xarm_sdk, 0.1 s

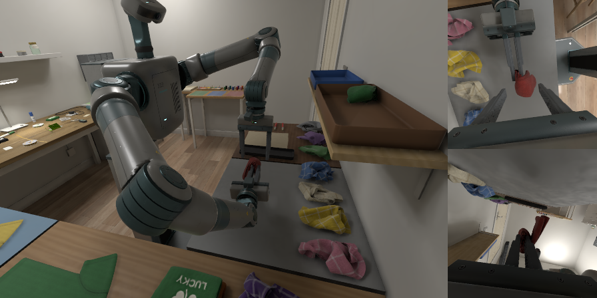R 489 -46 905, 0 100 0, -100 0 -9, 12. L 480 -11 948, 0 1 -100, -100 0 0, 88. Camera 591 -769 1377, -27 85 -46, 96 28 -5
right.set_servo_cartesian([489.4, -45.6, 904.7, -88.3, 84.9, 1.7])
right.set_gripper_position(77)
left.set_servo_cartesian([479.9, -11.1, 948.2, 179.9, 0.5, -89.8])
left.set_gripper_position(583)

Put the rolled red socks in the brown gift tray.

right.set_servo_cartesian([489.7, -45.7, 904.9, -86.0, 88.6, 4.3])
right.set_gripper_position(64)
left.set_servo_cartesian([476.4, -11.5, 917.6, 179.9, 0.0, -89.8])
left.set_gripper_position(536)
